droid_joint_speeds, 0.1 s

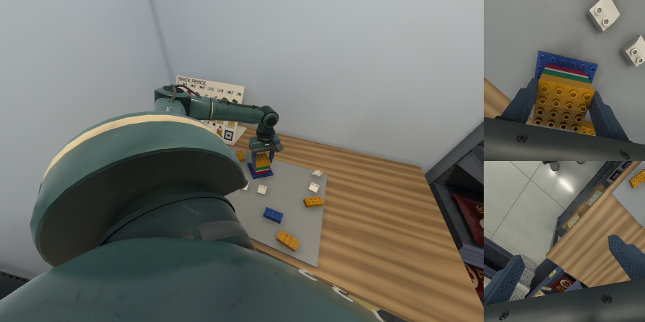R joints 112 35 -80 113 -63 103 -97, 346 -103 388, 0 0 -100, 0 100 0, 110. L joints 56 78 -73 90 83 -74 87, 406 482 75, -1 -1 -100, -96 27 0, 63. Torso joints 499. Base. Head 60 43. Camera 70 71 572, 36 63 -69, 87 -50 0

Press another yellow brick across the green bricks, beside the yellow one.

[0.00, 0.01, 0.00, 0.02, 0.00, 0.00, 0.00, 0.00, 0.00, 0.01, 0.00, 0.02, 0.00, 0.00, 0.01, 0.29, 0.000, 0.000, 0.000, 0.00, 0.00, 0.00]
